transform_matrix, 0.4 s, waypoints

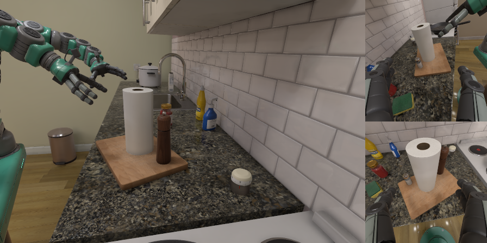R 434 -92 234, 72 -34 -60, -42 -91 0, 125, tips 0 -72 146, 12 70 147, -12 70 147. L 518 140 242, 11 -92 -38, -96 -1 -27, 126, tips 0 75 145, 12 -74 147, -12 -74 147. Camera 335 -809 380, 49 80 -33, 86 -51 4
right matrix: 0.544 -0.423 0.725 0.434 -0.258 -0.906 -0.335 -0.092 0.799 -0.005 -0.602 0.234; gripper: 0.125; thumb: 0.000 -0.072 0.146; index: 0.012 0.070 0.147; middle: -0.012 0.070 0.147
left matrix: -0.244 -0.963 0.113 0.518 -0.393 -0.009 -0.919 0.140 0.887 -0.269 -0.376 0.242; gripper: 0.126; thumb: 0.000 0.075 0.145; index: 0.012 -0.074 0.147; middle: -0.012 -0.074 0.147

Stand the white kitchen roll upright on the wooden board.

done
